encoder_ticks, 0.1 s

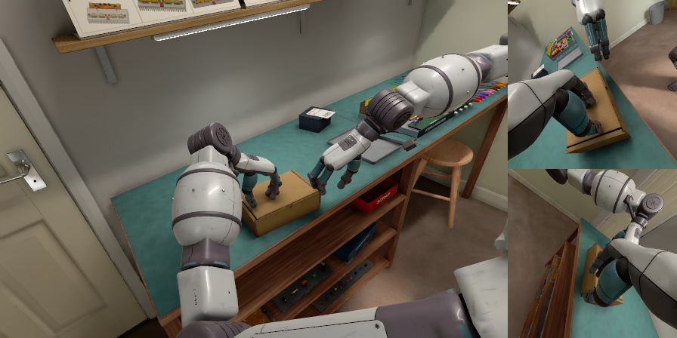R joints 113 49 -98 128 59 -42 14, 585 2 918, 21 5 -98, 30 95 11, 43, tips 21 27 153, 30 89 155, 6 90 155. L joints 72 38 -34 97 85 -91 -51, 702 167 894, 0 1 -100, 3 100 1, 42, tips 21 -27 154, 30 -89 154, 6 -89 155. Torso joints 423. Base. Camera 159 499 1431, 72 -42 -56, -57 -82 -11
3332,2605,938,3505,2724,1570,2212,43,21,27,153,30,89,155,6,90,155,2872,2476,1658,3149,3017,1008,1469,42,21,-27,154,30,-89,154,6,-89,155,423,0,0,2048

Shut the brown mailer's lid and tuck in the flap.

3326,2678,944,3534,2724,1599,2236,42,22,26,153,30,89,155,6,90,155,2866,2477,1657,3148,3014,1013,1464,42,21,-27,153,30,-90,155,6,-89,155,423,0,0,2048
